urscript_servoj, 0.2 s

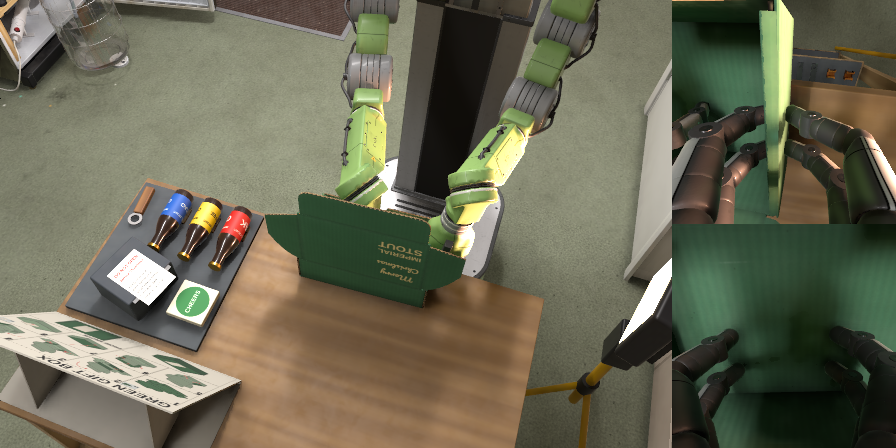R joints -16 8 39 52 138 123 60, 544 -64 778, 1 1 -100, -6 100 1, 81, tips 18 -48 146, 18 49 147, -18 48 147, -18 -47 147. L joints -11 -7 49 66 51 -127 -29, 515 89 809, 9 -13 -99, -6 99 -13, 3, tips 18 6 143, 18 -13 144, -18 -13 145, -18 6 143. Torso joints 679. Base. Camera 1184 131 1910, -52 -20 -83, -35 94 -1
servoj([-0.2769, 0.1468, 0.6846, 0.9138, 2.4020, 2.1517, 1.0409]) # right
rq_move(92) # right
set_thumb([0.018, -0.048, 0.146]) # right
set_index([0.018, 0.049, 0.147]) # right
set_middle([-0.018, 0.048, 0.147]) # right
set_ring([-0.018, -0.047, 0.147]) # right
servoj([-0.1845, -0.1234, 0.8593, 1.1464, 0.8975, -2.2159, -0.5077]) # left
rq_move(248) # left
set_thumb([0.018, 0.006, 0.143]) # left
set_index([0.018, -0.013, 0.144]) # left
set_middle([-0.018, -0.013, 0.145]) # left
set_ring([-0.018, 0.006, 0.143]) # left
set_torso([0.679])
set_base([0.000, 0.000, 0.0000])

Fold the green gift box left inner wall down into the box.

servoj([-0.2770, 0.1520, 0.6587, 0.9019, 2.4111, 2.1240, 1.0516]) # right
rq_move(99) # right
set_thumb([0.018, -0.049, 0.146]) # right
set_index([0.018, 0.045, 0.148]) # right
set_ring([-0.018, -0.054, 0.148]) # right
servoj([-0.1812, -0.1212, 0.8720, 1.1482, 0.9040, -2.2300, -0.5014]) # left
rq_move(255) # left
set_thumb([0.018, -0.010, 0.133]) # left
set_index([0.018, 0.017, 0.126]) # left
set_middle([-0.018, 0.022, 0.123]) # left
set_ring([-0.018, -0.021, 0.125]) # left
